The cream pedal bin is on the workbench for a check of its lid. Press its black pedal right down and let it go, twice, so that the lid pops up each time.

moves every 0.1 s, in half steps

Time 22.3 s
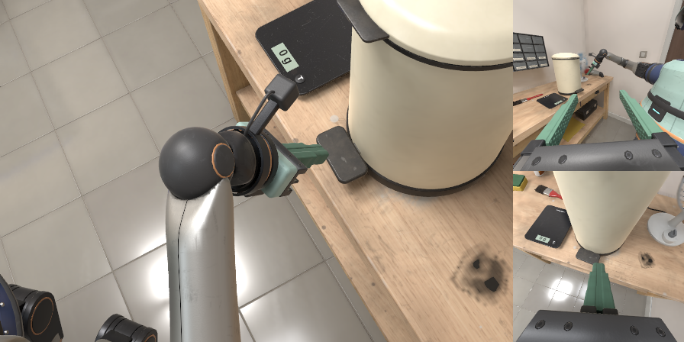C564 R502664333545580539565500424000e471640239 L353628388586507449450491414080e272668370

R506576574490508514500
R509578565490506514500
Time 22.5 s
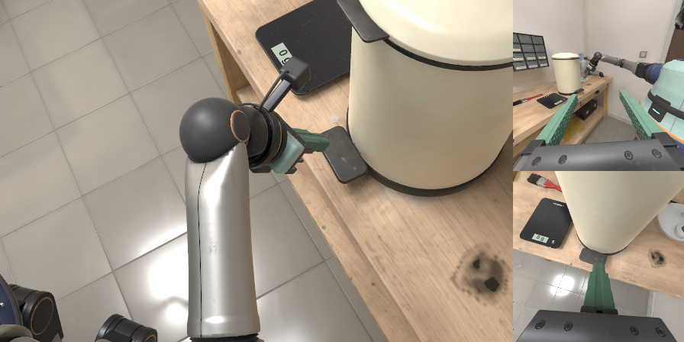C564 R503673341542584534563500422000e474638248 L353628388586507449450491414080e272668370

R514576555490506514500
R516564540491506511500
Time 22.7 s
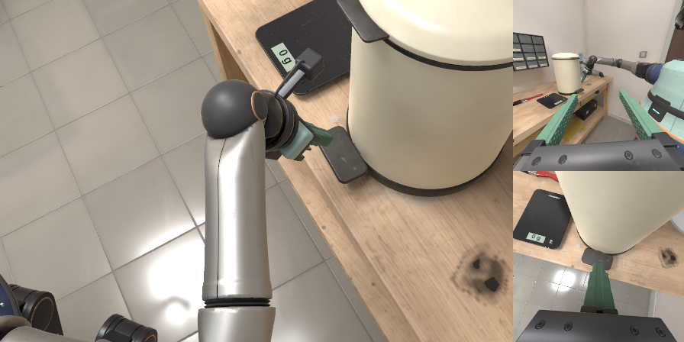C564 R504681346538587530561500421000e476638256 L353628388586507449450491414080e272668370

R516554526493504509500
R512532512497502505500
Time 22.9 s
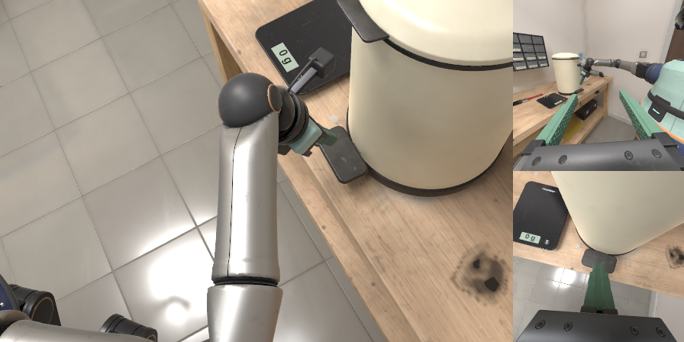C564 R506686348536589527560500420000e477638261 L353628388586507449450491414080e272668370

R505512503
hold
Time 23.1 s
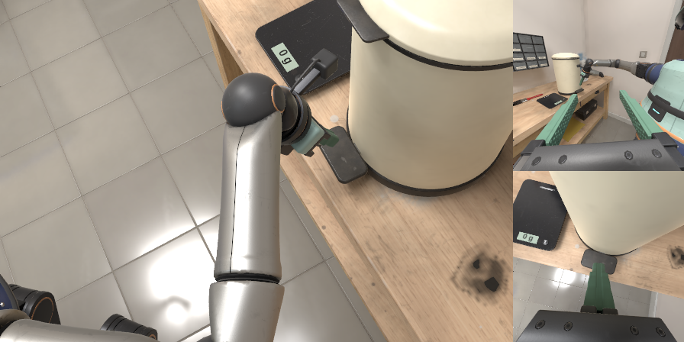C564 R506687349536589527560500420000e477639262 L353628388586507449450491414080e272668370

hold
R502502500
R506522503
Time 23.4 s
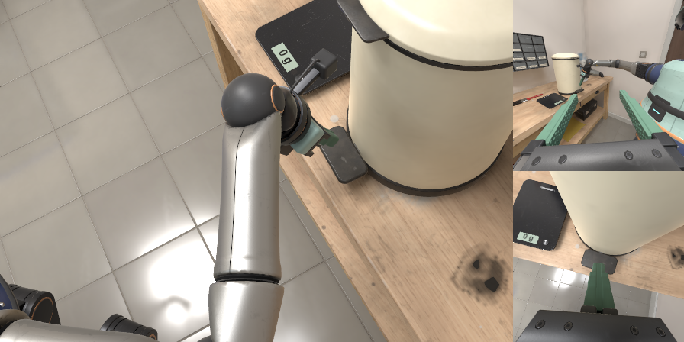C564 R506687349536589527560500420000e477639262 L353628388586507449450491414080e272668370

R511544507
R511558509
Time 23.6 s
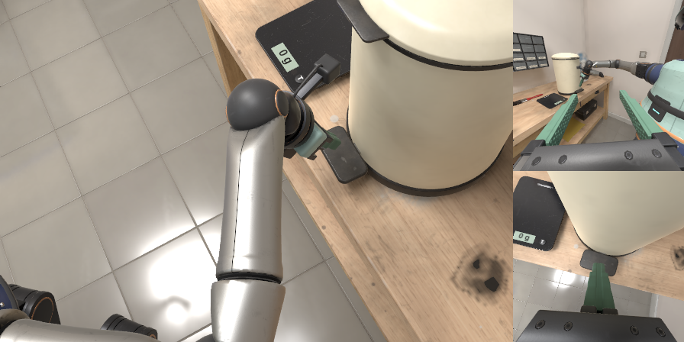C564 R507692349536589527560500420000e478639262 L353628388586507449450491414080e272668370

R507564507
R503556504
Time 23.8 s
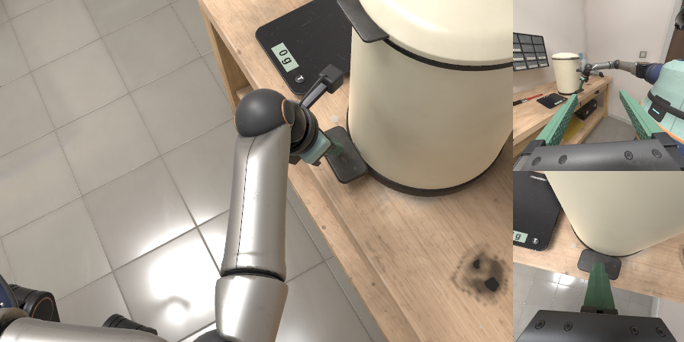C564 R508699350536589527560500420000e478640263 L353628388586507449450491414080e272668370

R502544500
R500540500
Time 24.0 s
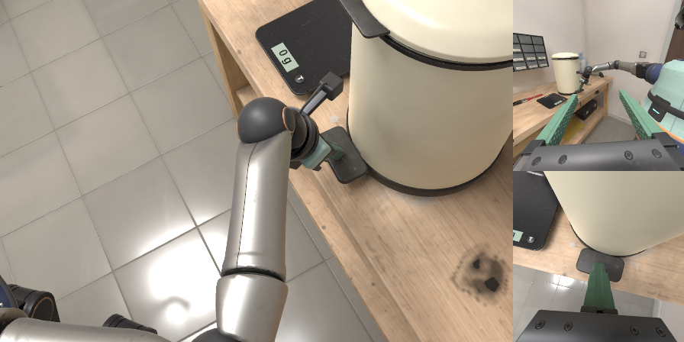C564 R508702350537589528560500420000e478641263 L352628388586507449450491414080e272668370

R500554498
R500558500e503502510
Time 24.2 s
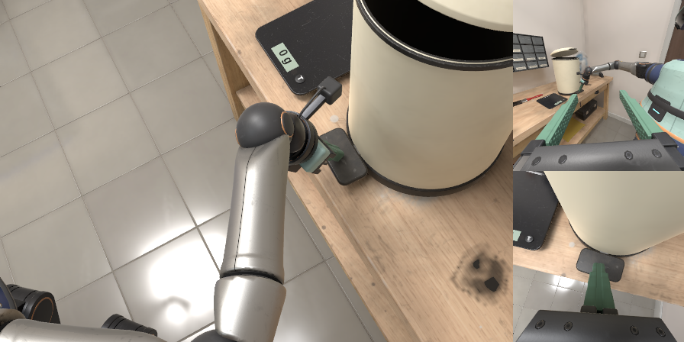C564 R508704350538588528560500420000e478641263 L352628388586507449450491414080e272668370

R500556498
R500544498
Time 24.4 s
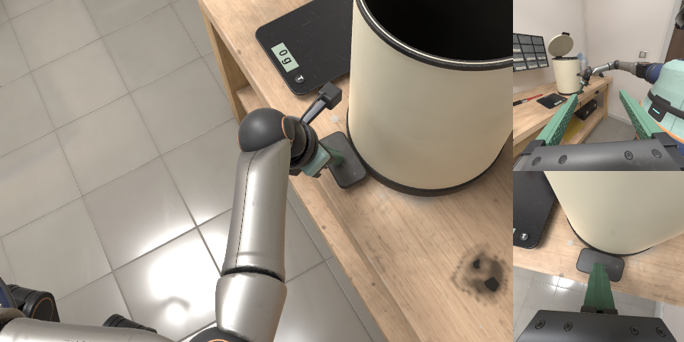C564 R508707350538588528560500420000e478641264 L352628388586507449450491414080e272668370

hold
hold
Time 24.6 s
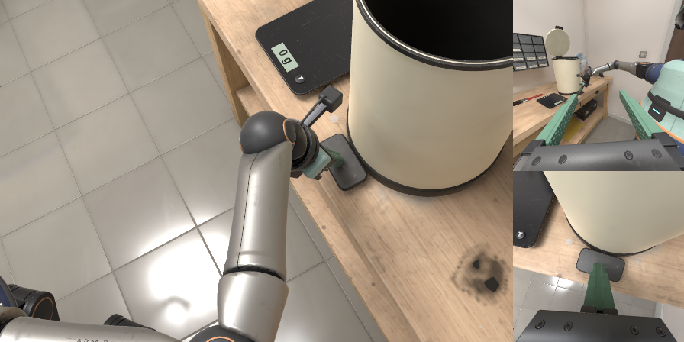C564 R509709350537588528560500420000e478641264 L353628388586507449450491414080e272668370

R500504498
R498488498
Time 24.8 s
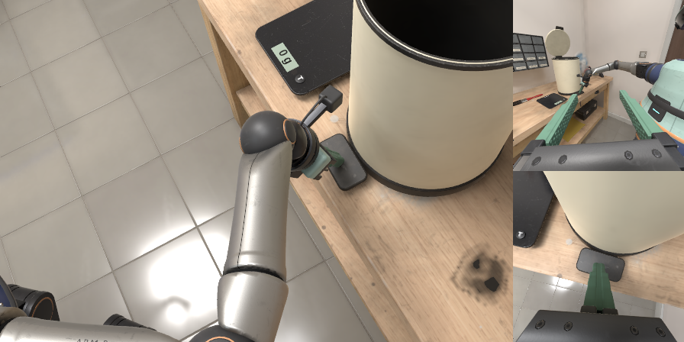C564 R508709350537589528560500420000e478641264 L353628388586507449450491414080e272668370

R500468498
R500452498
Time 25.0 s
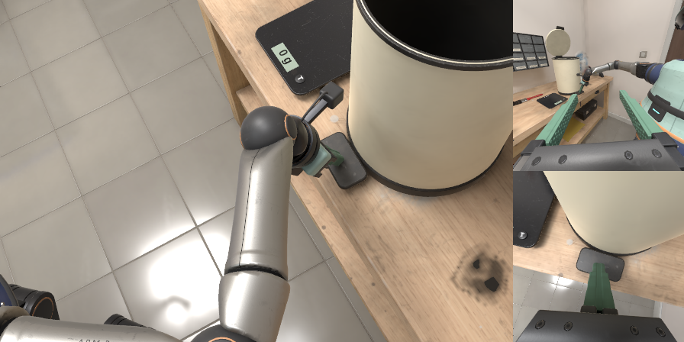C564 R508706350536589527560500420000e478641264 L353628388586507449450491414080e272668370

R500456500
R500468500
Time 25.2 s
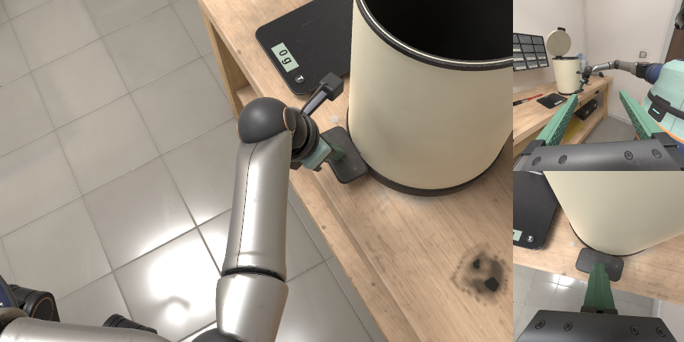C564 R508701350536589527560500420000e478640263 L353628388586507449450491414080e272668370

R500482500
hold
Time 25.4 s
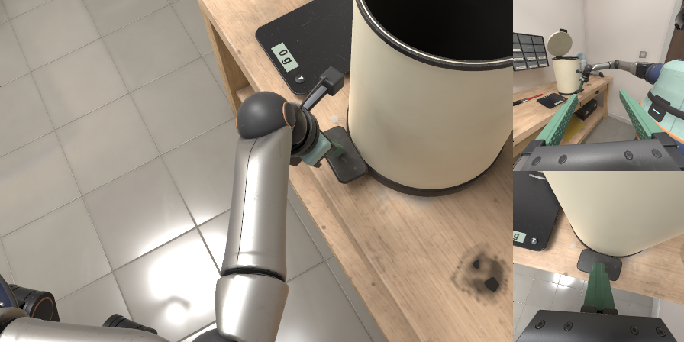C564 R508698350536589527560500420000e478640263 L353628388586507449450491414080e272668370

hold
hold
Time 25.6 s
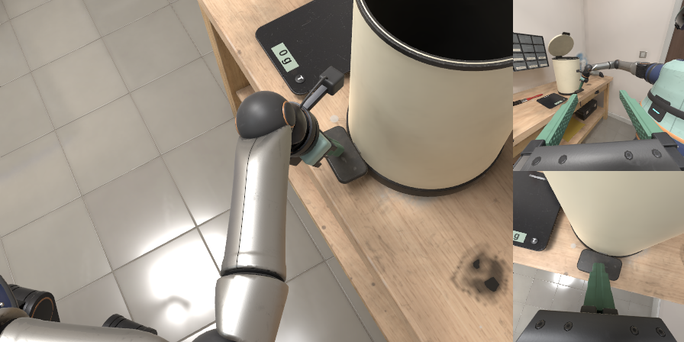C564 R508698350536589527560500420000e478640263 L353628388586507449450491414080e272668370

hold
hold
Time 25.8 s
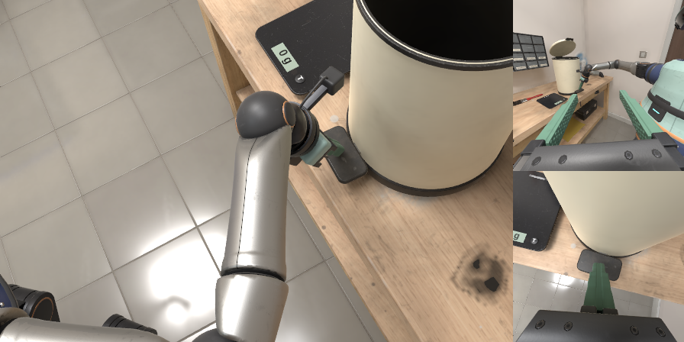C564 R508698350536589527560500420000e478640263 L353628388586507449450491414080e272668370

hold
hold
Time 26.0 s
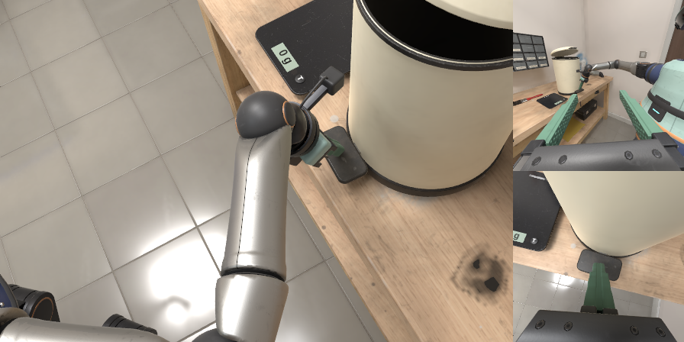C564 R508698350536589527560500420000e478640263 L353628388586507449450491414080e272668370

hold
hold
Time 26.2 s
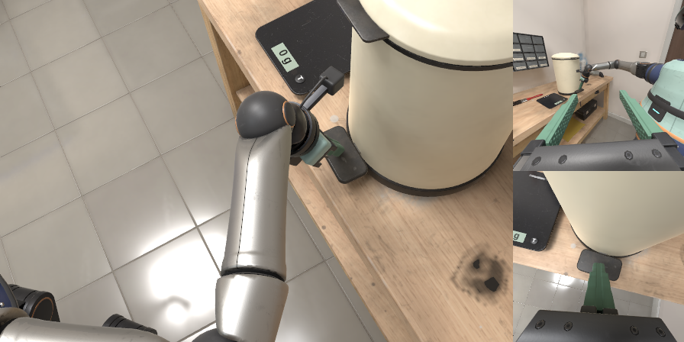C564 R508698350536589527560500420000e478640263 L353628388586507449450491414080e272668370

hold
R500508500
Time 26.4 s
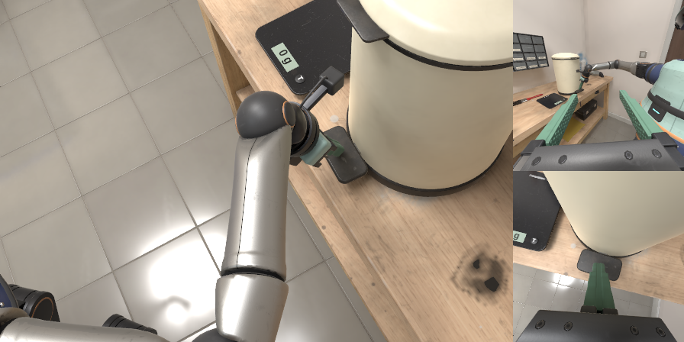C564 R508698350536589527560500420000e478640263 L353628388586507449450491414080e272668370

R500516500
R500528500
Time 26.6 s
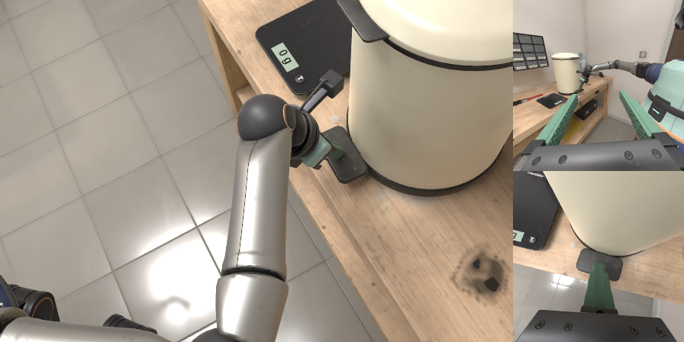C564 R508701350536589527560500420000e478640263 L353628388586507449450491414080e272668370

R500536500
R500540500
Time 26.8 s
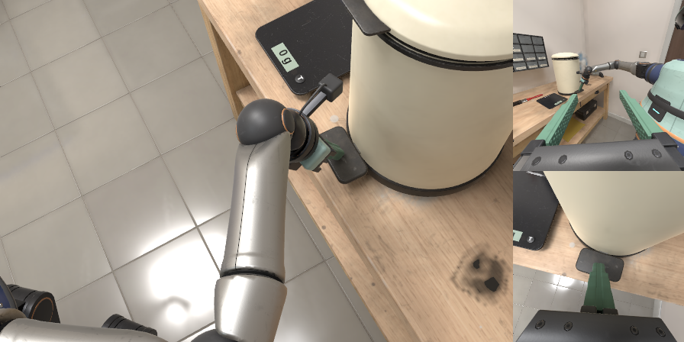C564 R508702350537588528560500420000e478640263 L352628388586507449450491414080e272668370

R500554500
R500558500
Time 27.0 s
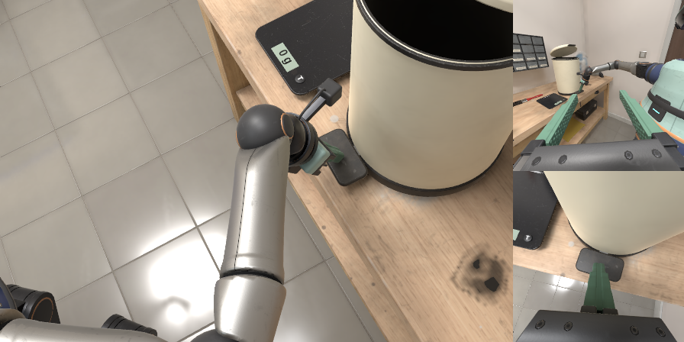C564 R508705350538588528560500420000e478640263 L352628388586507449450491414080e272668370

R500556500
R500544500
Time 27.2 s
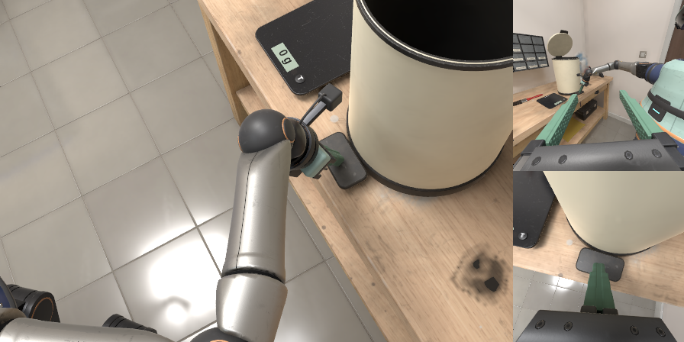C564 R509708350537588528560500420000e478641264 L352628388586507449450491414080e272668370

R500532500
hold
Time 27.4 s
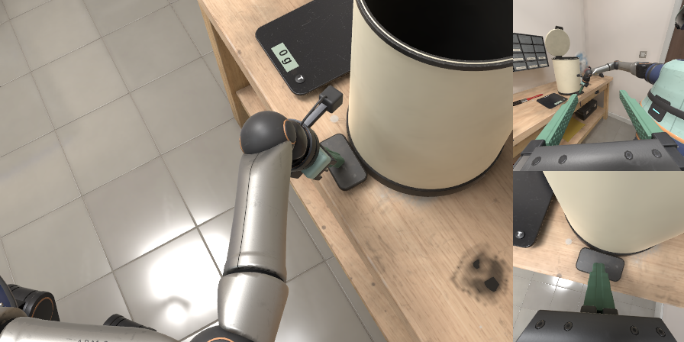C564 R509709350537589528560500420000e478641264 L352628388586507449450491414080e272668370

hold
hold
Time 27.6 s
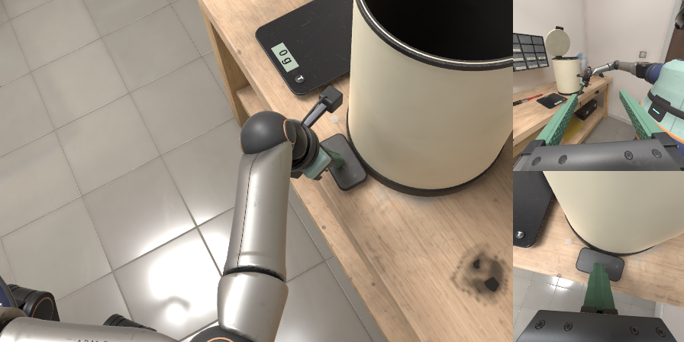C564 R509709350537589528560500420000e478641264 L352628388586507449450491414080e272668370

R498504500
R498488500
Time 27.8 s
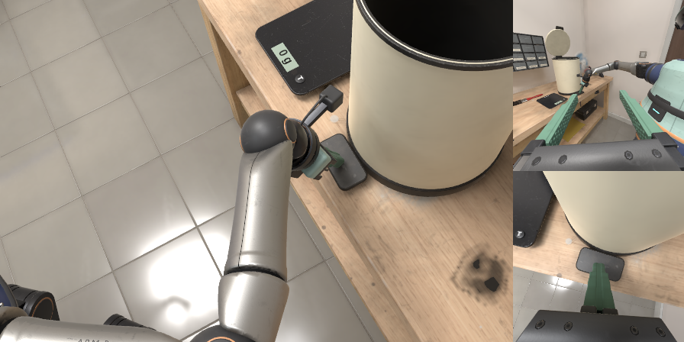C564 R508709350537589527560500420000e478641264 L353628388586507449450491414080e272668370

R498468500
R498452498500500500520
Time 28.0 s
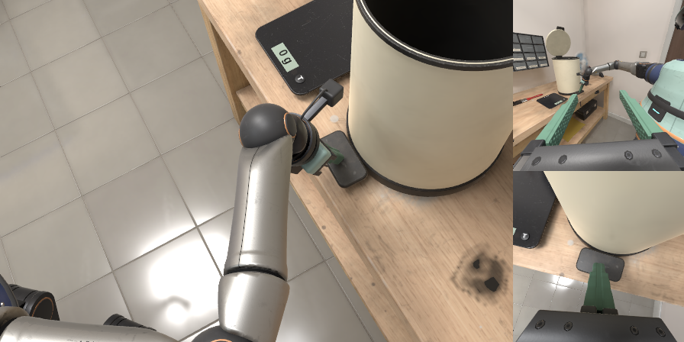C564 R508704350536589527560500420000e478641264 L353628388586507449450491414080e272668370

R495448497
R491446493500500502538
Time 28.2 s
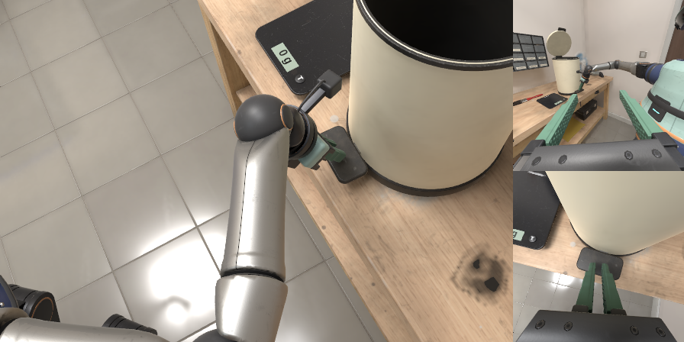C564 R508698350536589527560500420016e478640263 L353628388586507449450491414080e272668370

R478440487
R465438479500500500540
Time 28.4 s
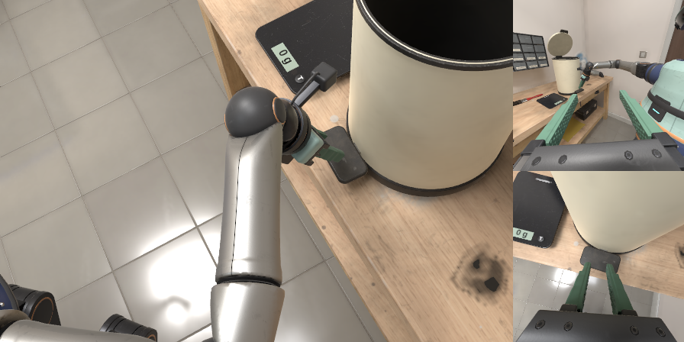C564 R505692348536589527560500420034e477639261 L353628388586507449450491414080e272668370

R456440472
R449446471500500500540
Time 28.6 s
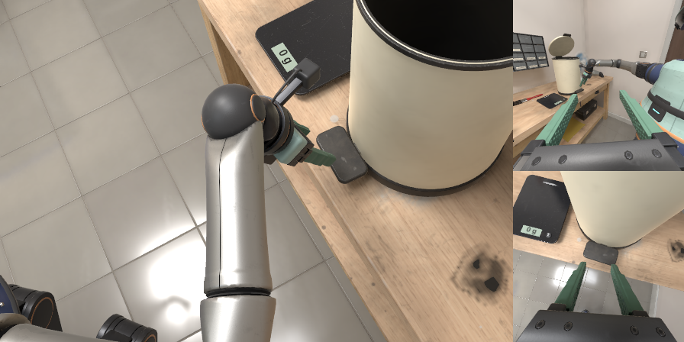C564 R500685345536589527560500420052e477638258 L353628388586507449450491414080e272668370

R449456471500500500533
R454466472
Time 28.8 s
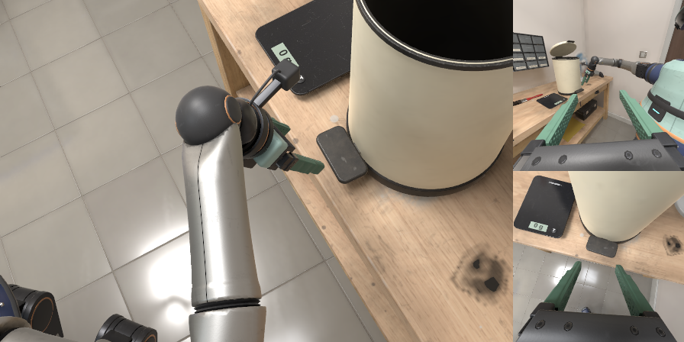C564 R494680342537589528560500420070e476638255 L353628388586507449450491414080e272668370

R462474477
R473482483
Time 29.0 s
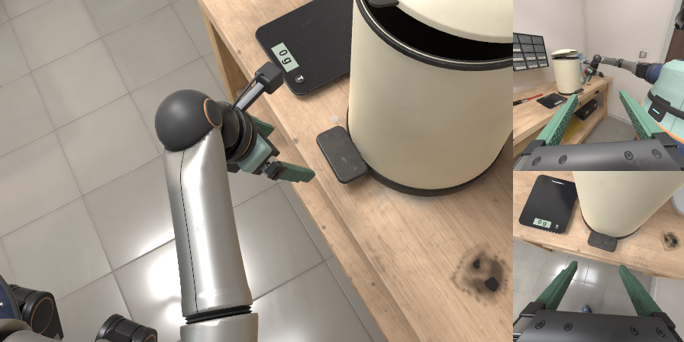C564 R490678339537589528560500420080e476638253 L353628388586507449450491414080e272668370

R487492492
hold
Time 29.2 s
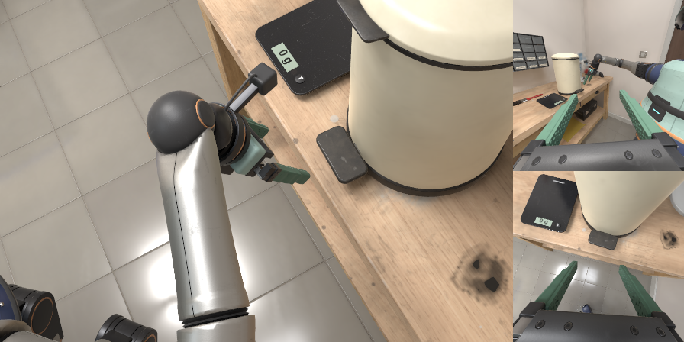C564 R489677338536589527560500420080e476638252 L353628388586507449450491414080e272668370

hold
hold
